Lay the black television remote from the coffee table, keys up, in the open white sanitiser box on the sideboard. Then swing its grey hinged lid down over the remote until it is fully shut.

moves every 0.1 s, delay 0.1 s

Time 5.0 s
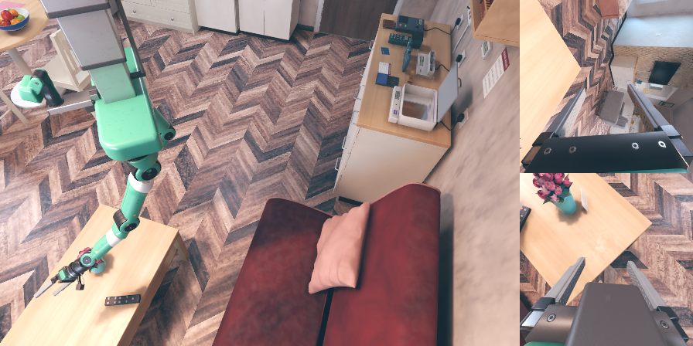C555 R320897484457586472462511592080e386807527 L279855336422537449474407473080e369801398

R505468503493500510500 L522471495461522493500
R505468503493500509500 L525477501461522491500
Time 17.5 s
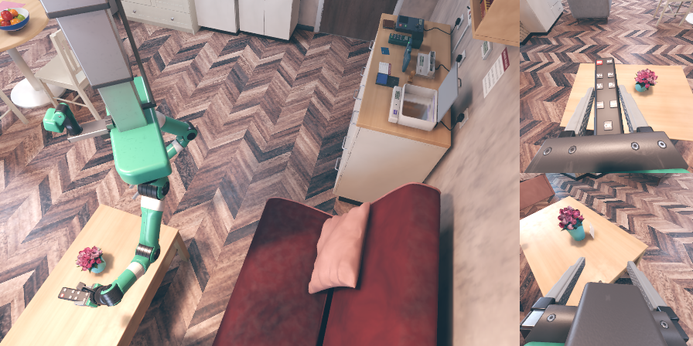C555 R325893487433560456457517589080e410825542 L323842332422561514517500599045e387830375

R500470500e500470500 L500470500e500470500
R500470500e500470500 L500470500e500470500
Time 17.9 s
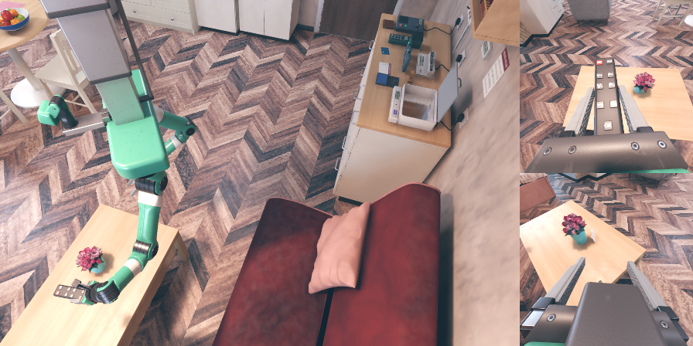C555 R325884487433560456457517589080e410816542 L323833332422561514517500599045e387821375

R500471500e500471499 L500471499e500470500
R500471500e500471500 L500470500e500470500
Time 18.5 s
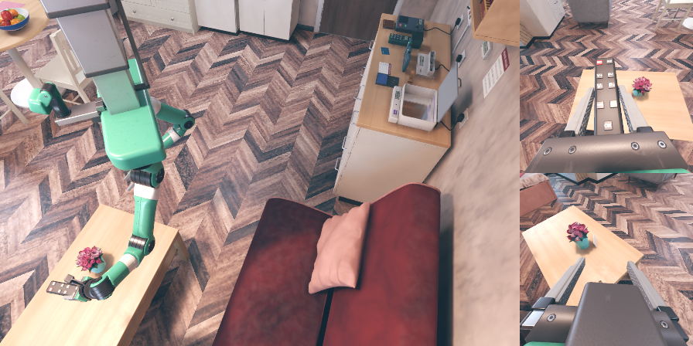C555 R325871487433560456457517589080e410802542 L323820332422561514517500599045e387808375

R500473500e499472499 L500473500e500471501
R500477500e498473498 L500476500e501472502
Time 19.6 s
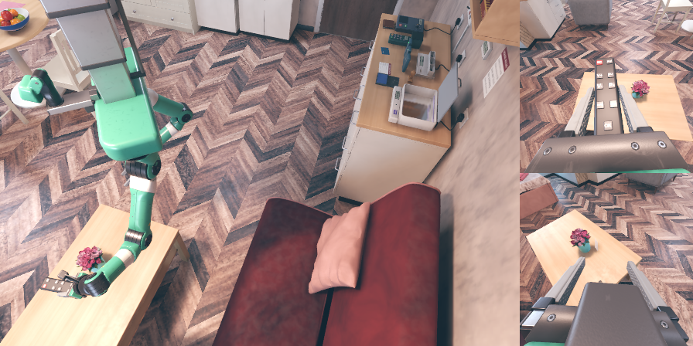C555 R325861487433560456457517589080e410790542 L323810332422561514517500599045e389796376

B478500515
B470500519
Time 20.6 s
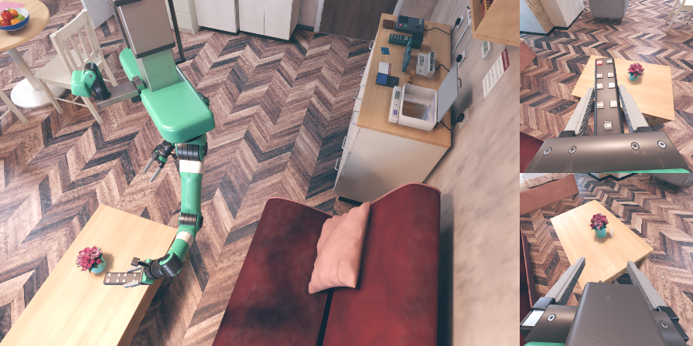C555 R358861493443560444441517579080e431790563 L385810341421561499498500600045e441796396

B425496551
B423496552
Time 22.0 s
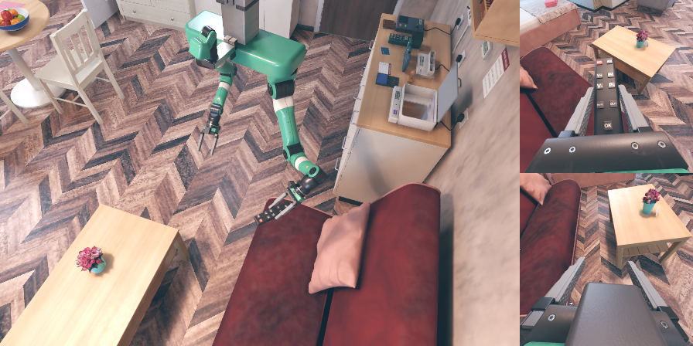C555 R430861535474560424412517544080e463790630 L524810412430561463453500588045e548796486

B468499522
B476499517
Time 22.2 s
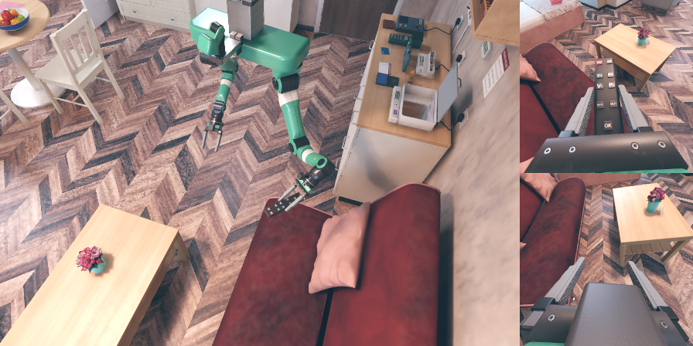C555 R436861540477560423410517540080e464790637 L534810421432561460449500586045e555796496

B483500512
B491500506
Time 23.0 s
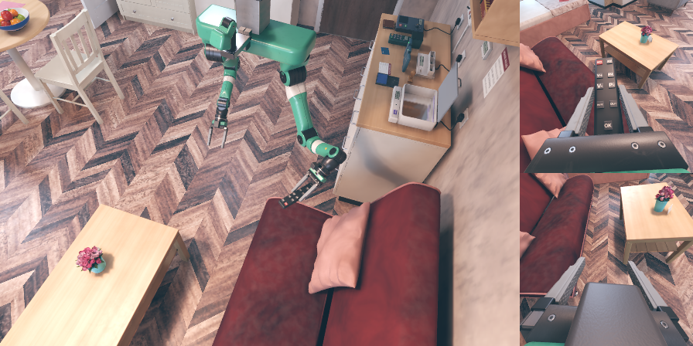C555 R445861545482560422408517535080e467790643 L549810432434561456444500583045e567796508

B467529530
B462533534
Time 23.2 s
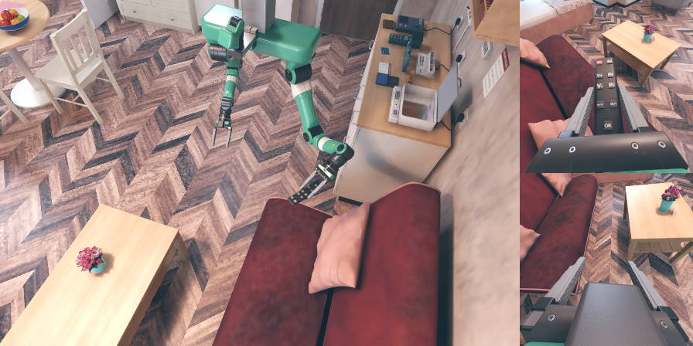C555 R452861546484560422407517532080e472790645 L560810436435561454442500581045e575796513

B458536538
B454539542
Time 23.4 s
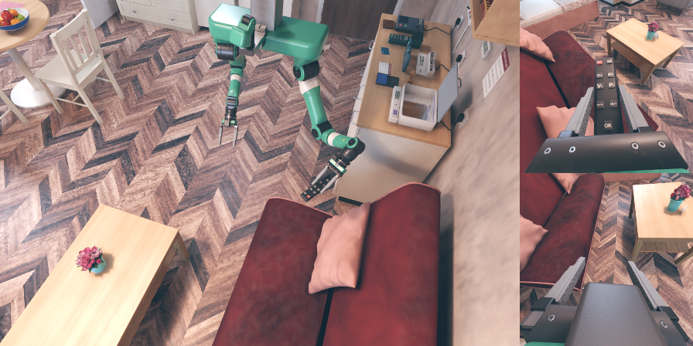C555 R462861548488560421405517527080e477790647 L576810443438561451438500578045e587796521

B451542545
B448545547
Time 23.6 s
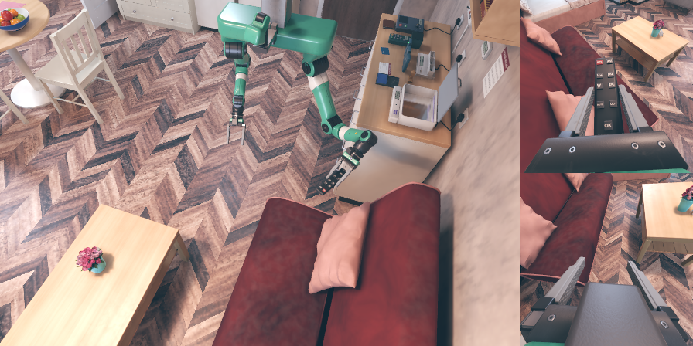C555 R478861551494560420403517520080e487790653 L599810455442561446432500574045e608796536

B445547549
B443548551
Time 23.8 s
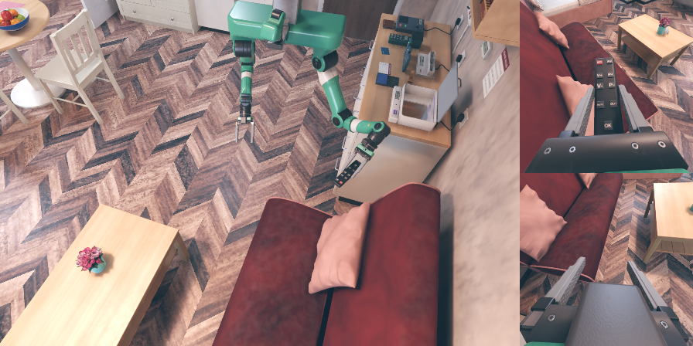C555 R489861554498560420403517515080e491790655 L614810464444561443429500570045e616796543

B441549553
B440550554
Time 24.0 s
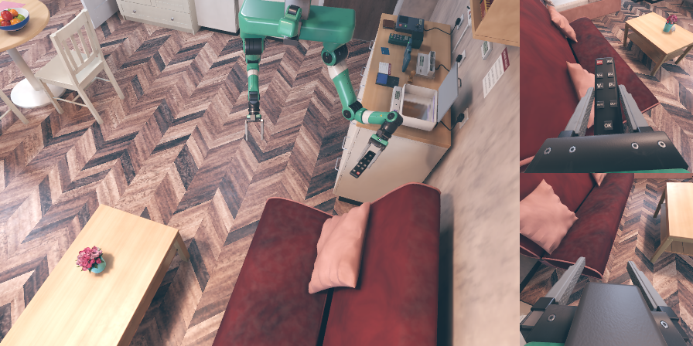C555 R508861561505560420402517506080e503790663 L641810483450561439423500563045e639796565

B440550554
B441550553
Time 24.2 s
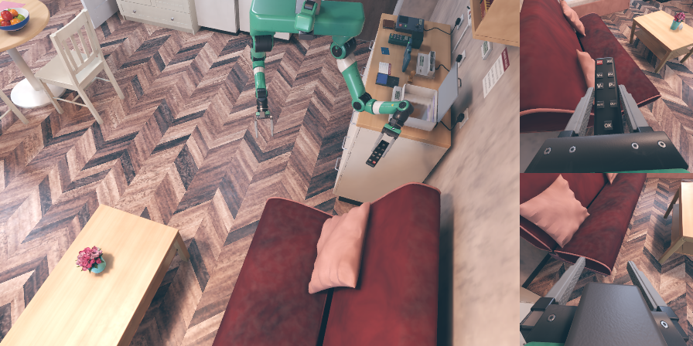C555 R519861566510560421401517501080e507790666 L657810496453561436419500559045e646796574

B443548552
B445547550
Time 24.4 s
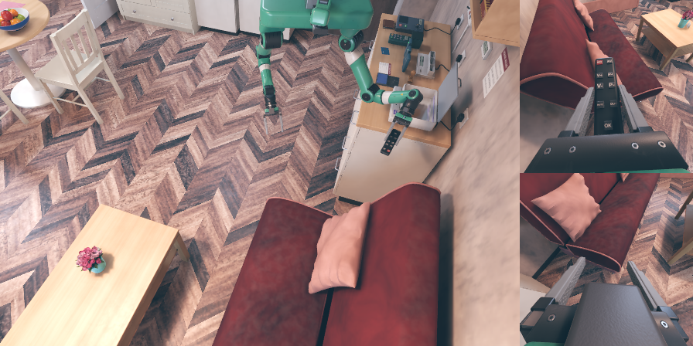C555 R534861574516560422402517493080e514790673 L676810515458561433415500552045e660796591

B447545548
B449543545
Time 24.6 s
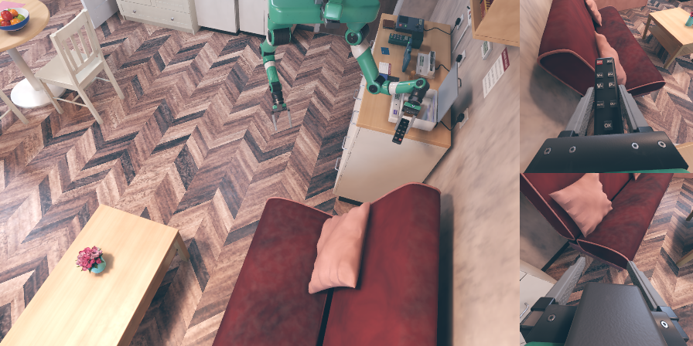C555 R547861582521560423402517486080e520790679 L694810533463561430411500546045e672796608

B452541543
B456538540
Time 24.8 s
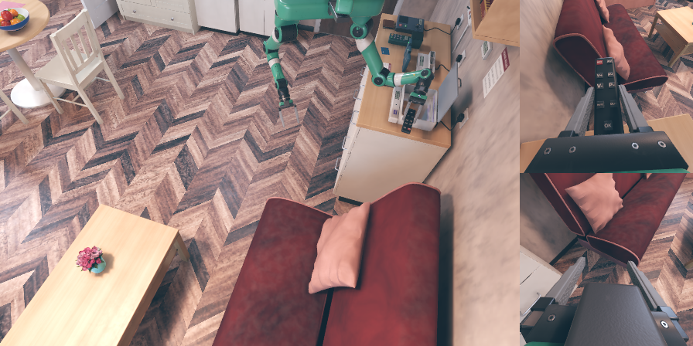C555 R559861591526560425404517480080e525790686 L708810552468561427408500540045e682796625

B461534536
B466530531
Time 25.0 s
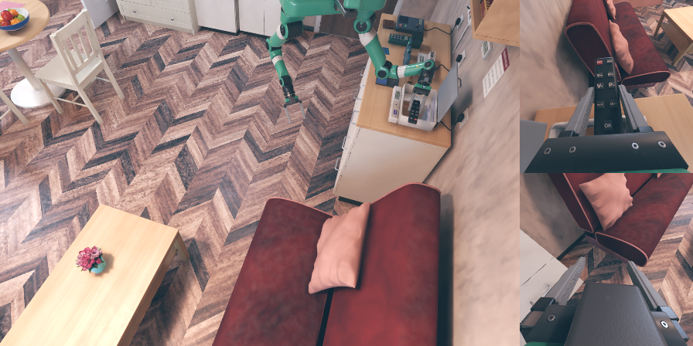C555 R569861599531560426405517474080e530790692 L720810569472561426406500535045e689796640

B471525526
B476519522
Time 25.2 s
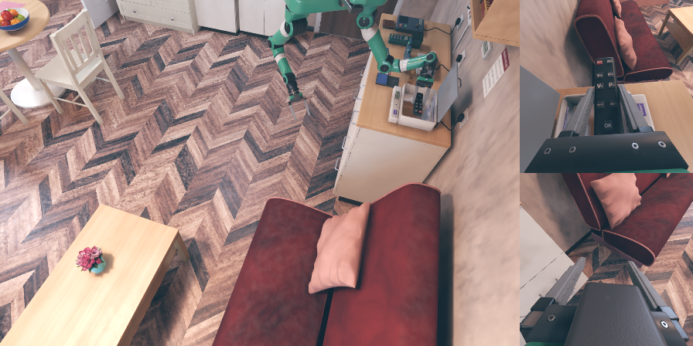C555 R576861606534560428406517470080e533790697 L729810583476561425405500531045e695796653

B480514517
B486509512
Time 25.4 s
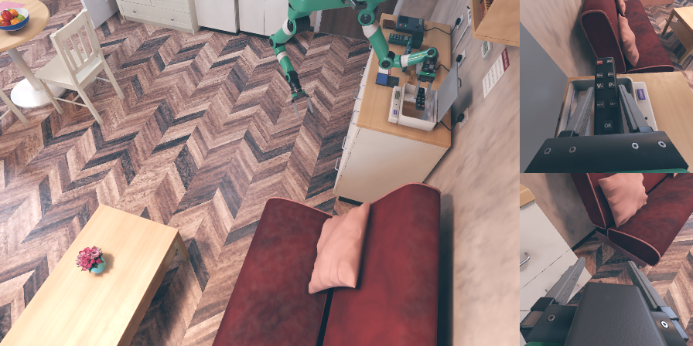C555 R581861611536560429407517467080e535790701 L734810593478561424404500528045e698796662

B492505506
hold
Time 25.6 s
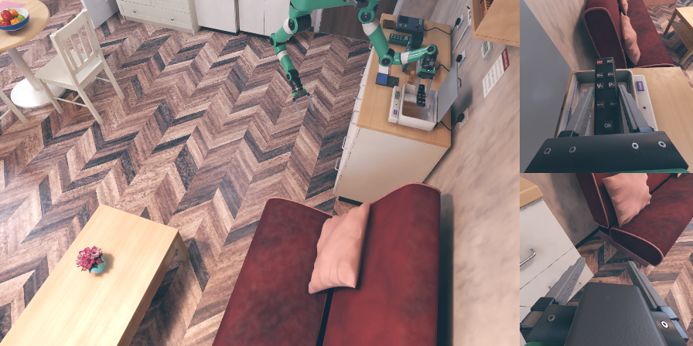C555 R583861615538560430408517465080e536790703 L737810599480561423403500526045e699796667

hold
hold
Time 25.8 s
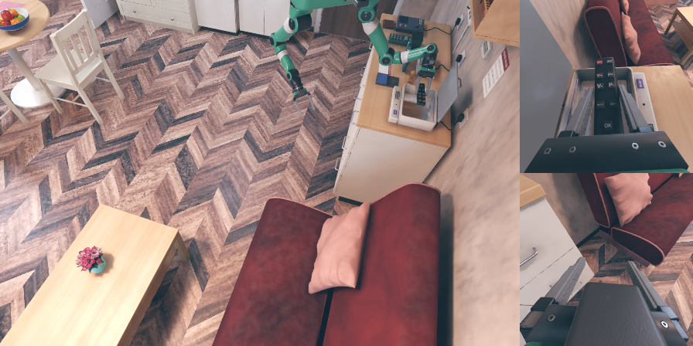C555 R583861615538560430408517465080e536790704 L737810600480561423403500525045e699796668

hold
hold
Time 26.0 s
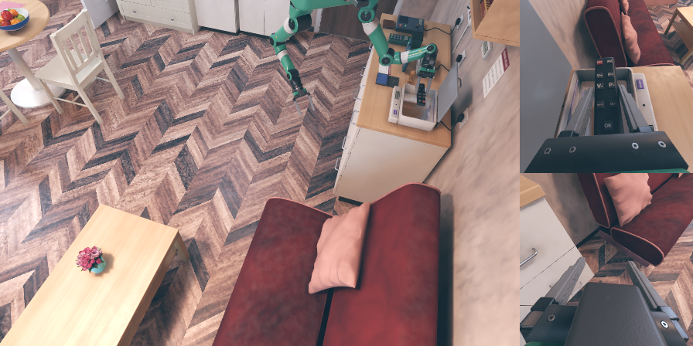C555 R583861615538560430408517465080e536790704 L737810600480561423403500525045e699796668

L505511499
L510523497500501500500
L515538496500502500500
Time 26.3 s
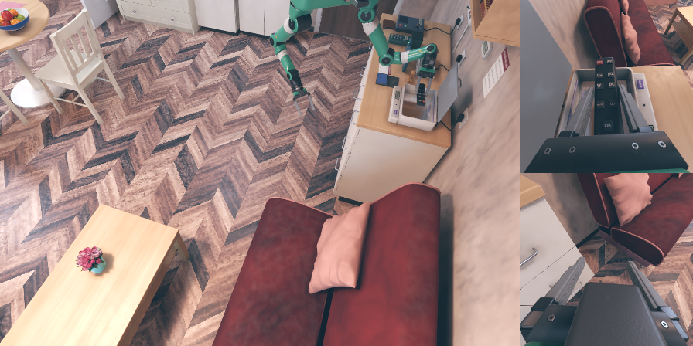C555 R583861615538560430408517465080e536790704 L737810600480561423403500525045e699796668

L517548495
L515554496
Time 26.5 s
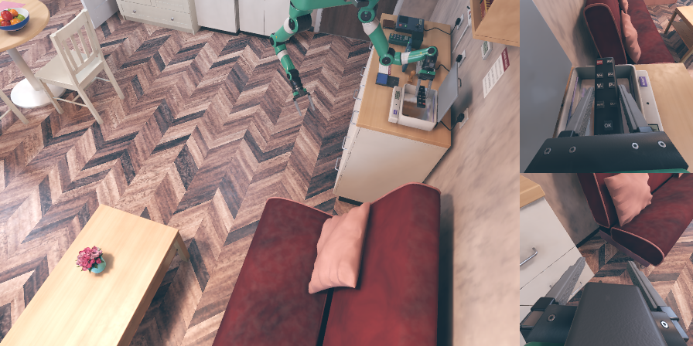C555 R583861615538560430408517465080e536790704 L739815599479561423404499526045e700795668

L511556498500500499500
L506553499500500499500
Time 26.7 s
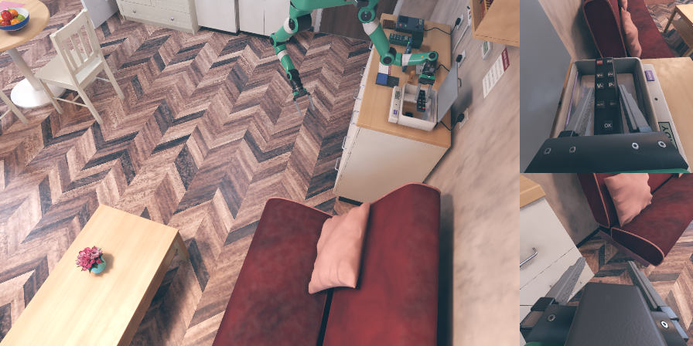C555 R583861615538560430408517465080e536790704 L742823598478560424404499527045e701794668

L503548500
L501538500
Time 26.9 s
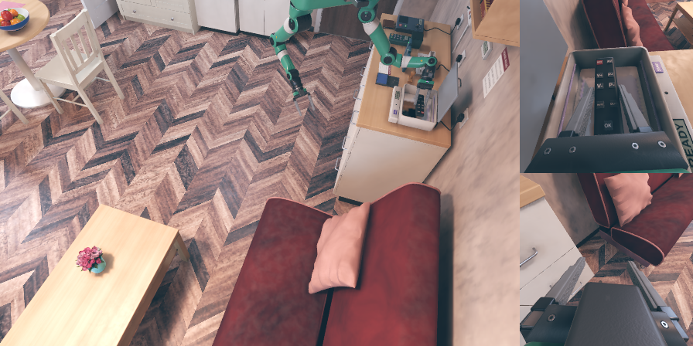C555 R583861615538560430408517465080e536790704 L743831598478560423404500528045e702794668

L500528501
L500517501
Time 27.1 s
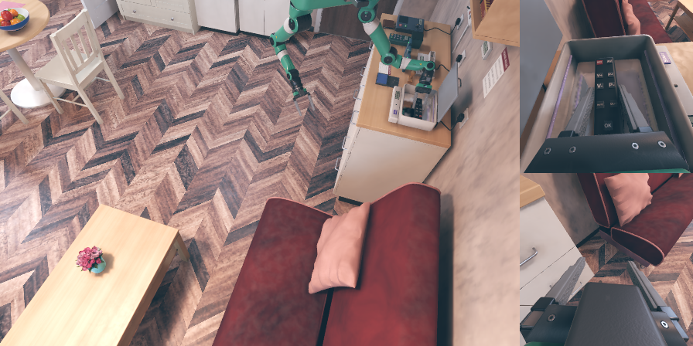C555 R583861615538560430408517465080e536790704 L743838598478560423404500528045e702794668

hold
hold
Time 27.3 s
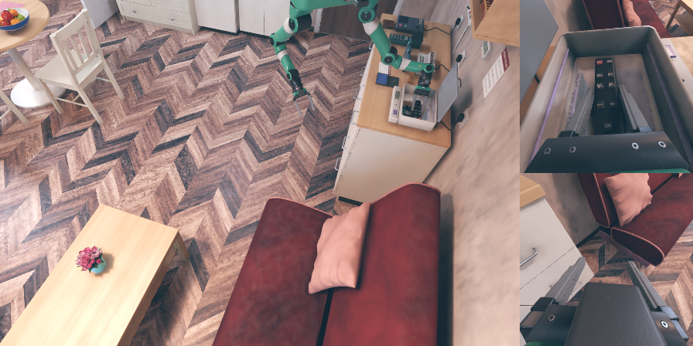C555 R583861615538560430408517465080e536790704 L743841598478561423404500528045e702793668

hold
hold
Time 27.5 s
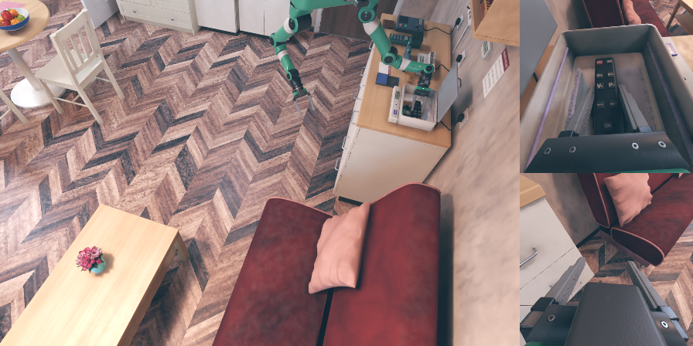C555 R583861615538560430408517465080e536790704 L743842598478560423404500528045e702793668

L500503500500500500519
hold
hold
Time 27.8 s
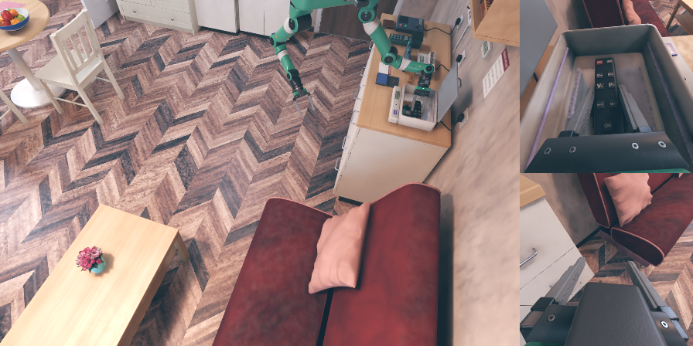C555 R583861615538560430408517465080e536790704 L743842598478560423404500528045e702793668

L499501500500500500500
hold
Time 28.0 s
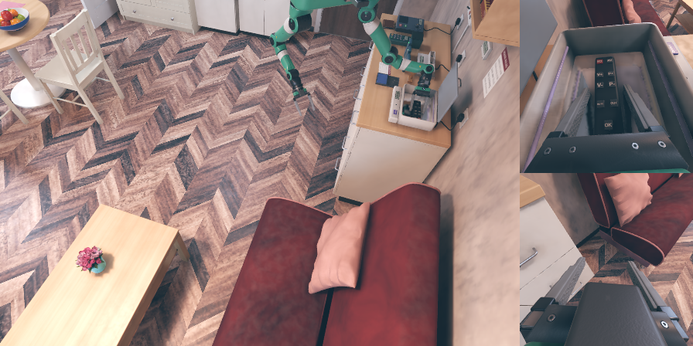C555 R583861615538560430408517465080e536790704 L743842598478560423404500528064e703793667

hold
L500499501
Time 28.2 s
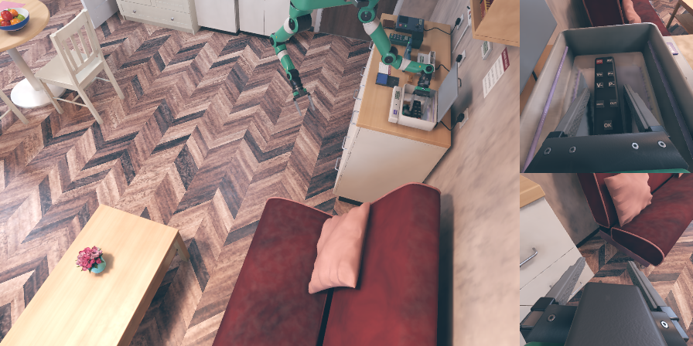C555 R583861615538560430408517465080e536790704 L743842598478560423404500528064e702793667

L502488506
L505475513
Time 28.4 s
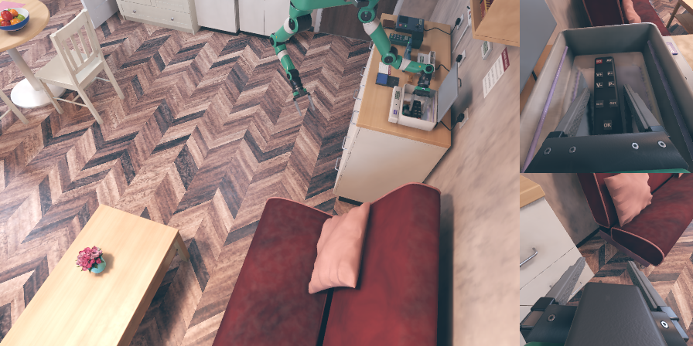C555 R583861615538560430408517465080e536790704 L743842598478561424404500528064e702793668

L508461520500499500500
L511452526499497500500
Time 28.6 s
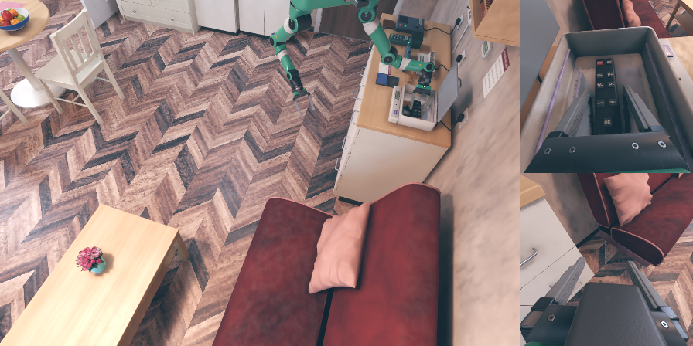C555 R583861615538560430408517465080e536790704 L744838600478561424404500527064e702794668

L515446531498495501500
L519442536497493501500
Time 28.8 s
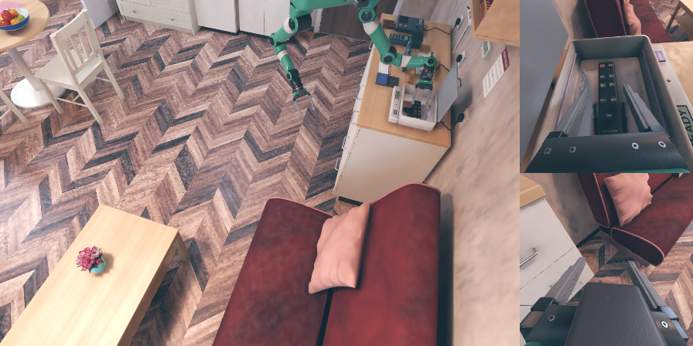C555 R583861615538560430408517465080e536790704 L746831604480560423403500526064e702794670

L522440538497491501500
L523440539497490501500
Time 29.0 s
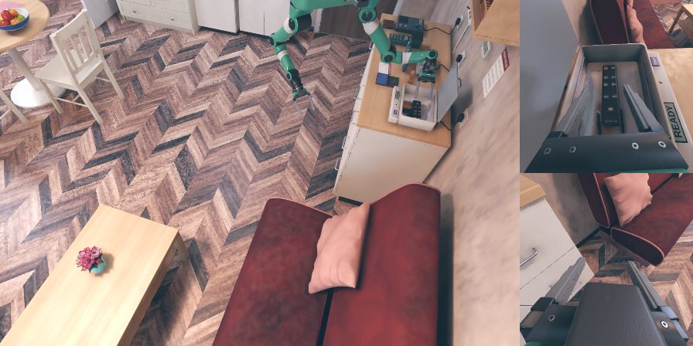C555 R583861615538560430408517465080e536790704 L749820611483559421402500521064e703794674

L521447535497491501500
L518455529497492501500
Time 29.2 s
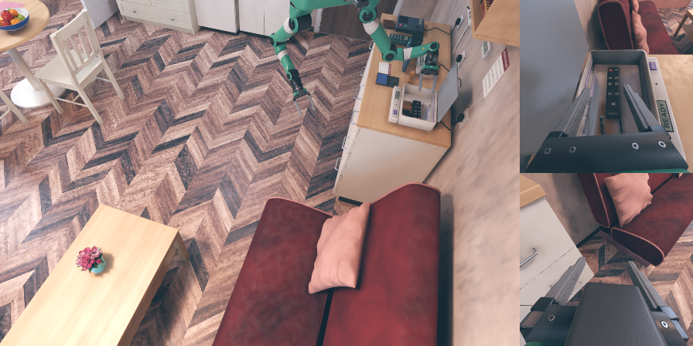C555 R583861615538560430408517465080e536790704 L752813615486558420401500517064e704794676

L512470519
hold
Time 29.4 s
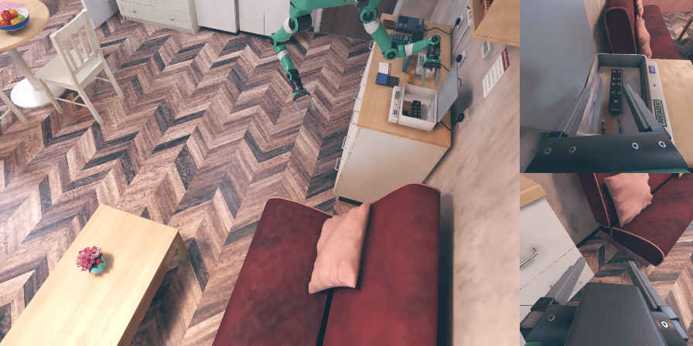C555 R583861615538560430408517465080e536790704 L755807619490557418401500513064e706792678

L503493504
hold
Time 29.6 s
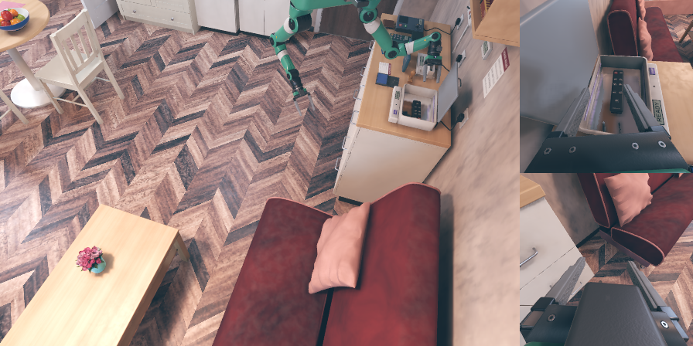C555 R583861615538560430408517465080e536790704 L756804621491556418401500511064e707792679

hold
hold
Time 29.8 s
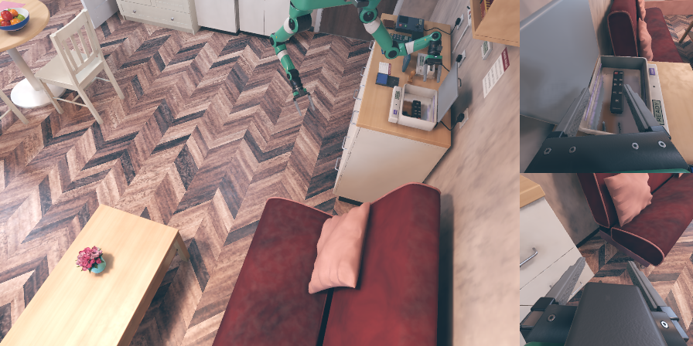C555 R583861615538560430408517465080e536790704 L756804621491556418401500511064e708791679

L509492508499497500460
L519482517498494500460
L532470529498490500460
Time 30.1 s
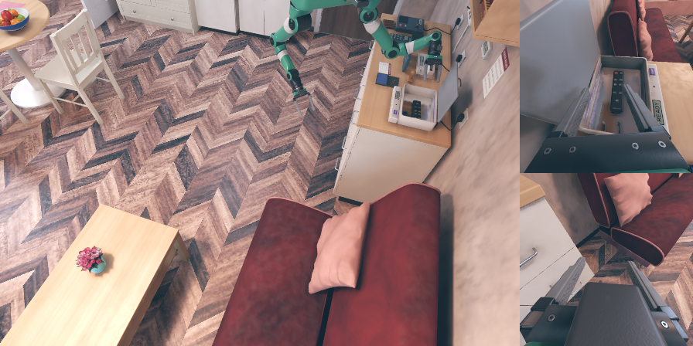C555 R583861615538560430408517465080e536790704 L756804621491556418401500511064e708791680

L541462536497487500460
L546457540497485500460
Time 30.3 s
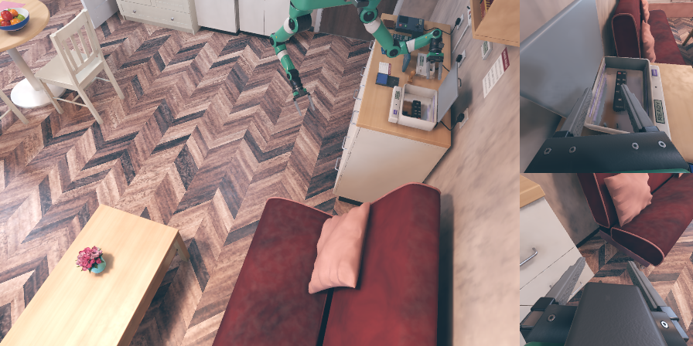C555 R583861615538560430408517465080e536790704 L760800625494555417400500507047e710789681

L549456540497485500467
L554460530497487500500
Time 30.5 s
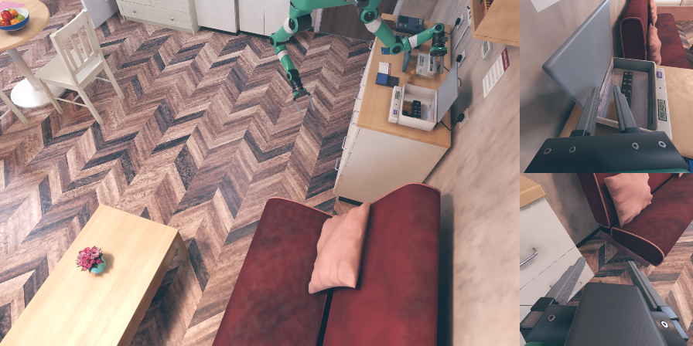C555 R583861615538560430408517465080e536790704 L767794631500554416400500499018e713786685

L559467516498490499500
L560477497
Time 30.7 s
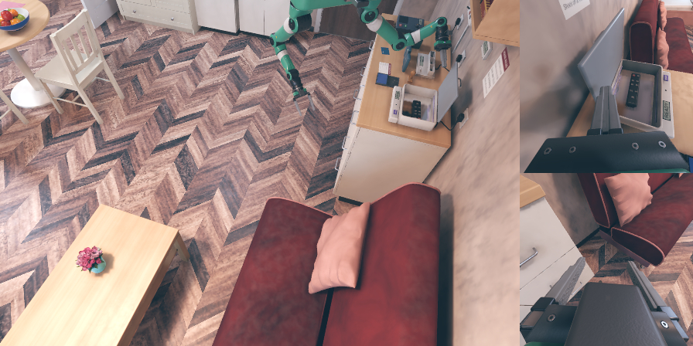C555 R583861615538560430408517465080e536790704 L774787636507552415400500492000e717781688

L556486480499496499500
L541496464
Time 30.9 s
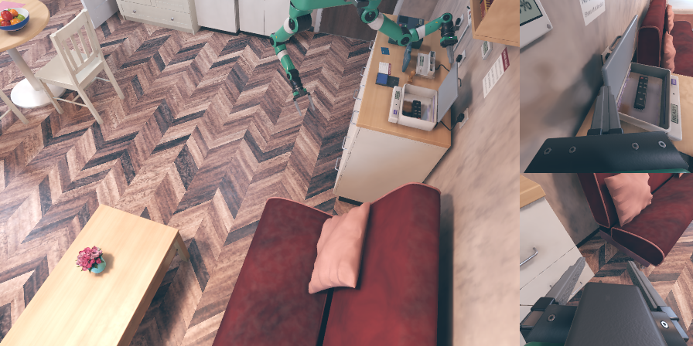C555 R583861615538560430408517465080e536790704 L783783637510551415401500488000e722773689

L524503452
L510508445
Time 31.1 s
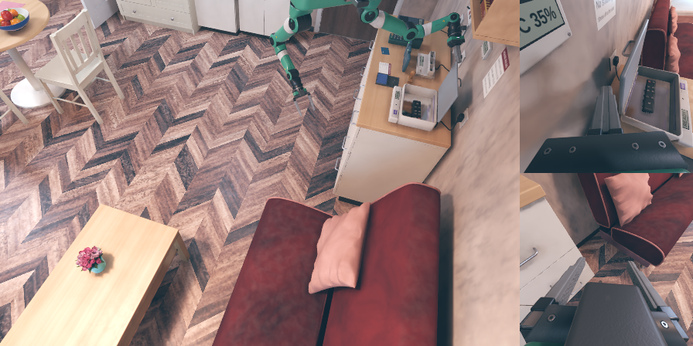C555 R584861615538560430408517465080e535790704 L791781633511551415401500487000e727764687

L500510443
L488508455501499500500
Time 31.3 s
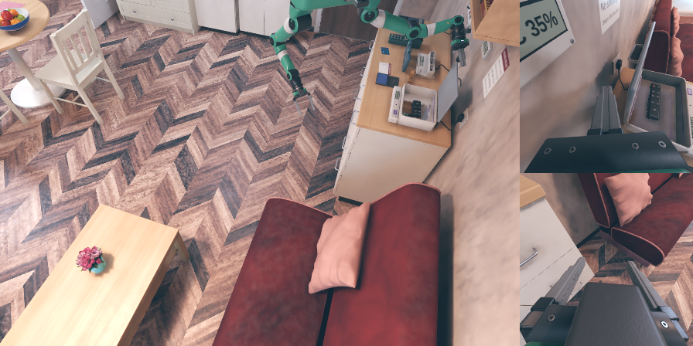C555 R583861615538560430408517465080e536790704 L794783624511551415401500487000e728761680

L475505471501498500500
L464502489
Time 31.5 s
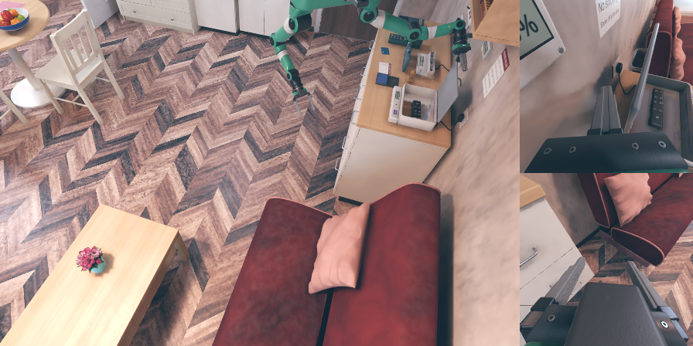C555 R583861615538560430408517465080e536790704 L793783618512551415401500486000e727762678

L456499503500497500500
L448500512500497500500
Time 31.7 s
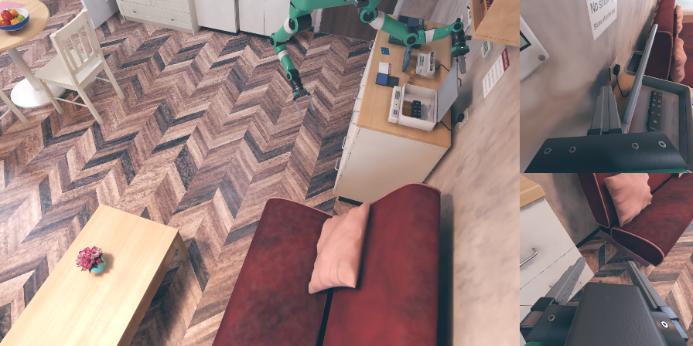C555 R583861615538560430408517465080e536790704 L787784615513552415401500485000e722773676

L442503518500496500500
L437508521500496500500
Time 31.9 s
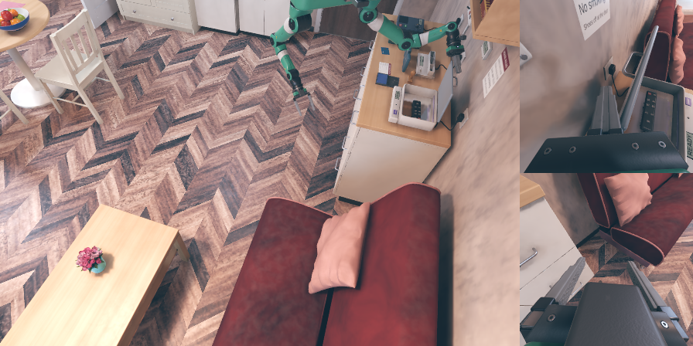C555 R583861615538560430408517465080e536790704 L782784616514552416401500483000e720777677

L435515522500495500500
L435522521500495500500
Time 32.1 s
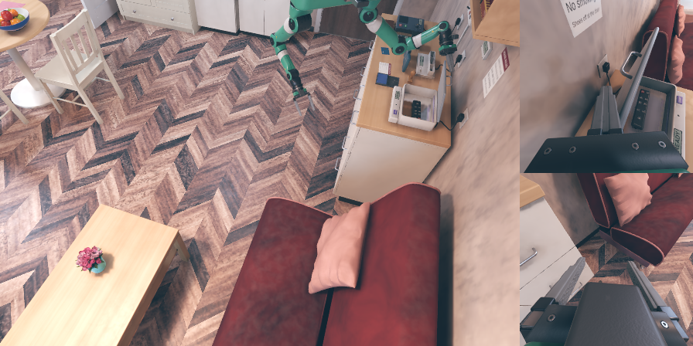C555 R583861615538560430408517465080e536790704 L773784619517552416402500481000e714785678

L438530521500495500500
L442537519499495501500
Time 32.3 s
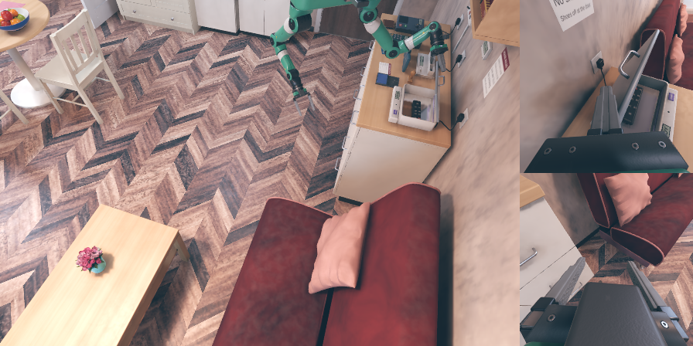C555 R583861615538560430408517465080e536790704 L763787622519552417403501478000e706793680

L446544518499495501500
L452551516500495501500
